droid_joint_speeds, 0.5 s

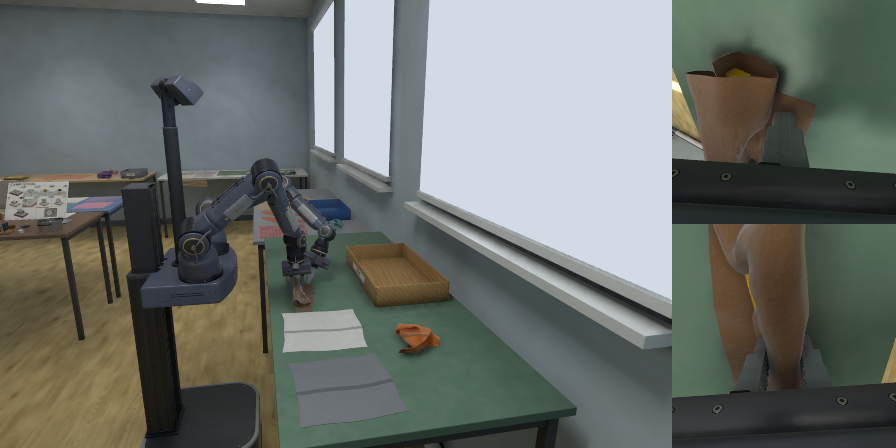R joints -2 48 9 113 -46 26 -40, 420 -94 28, 3 14 -99, -100 -1 -3, 27. L joints 3 72 24 72 -22 65 -57, 473 -1 18, -41 -30 -86, 90 1 -43, 0. Torso joints 594. Base. Camera 312 -1622 688, 17 95 -25, 99 -17 0

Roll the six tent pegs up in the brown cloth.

[0.23, 0.23, 0.29, -0.49, 0.44, 0.81, -0.42, 0.79, 0.00, 0.00, 0.00, 0.00, 0.00, 0.00, 0.00, 1.00, 0.000, 0.000, 0.000, 0.000]
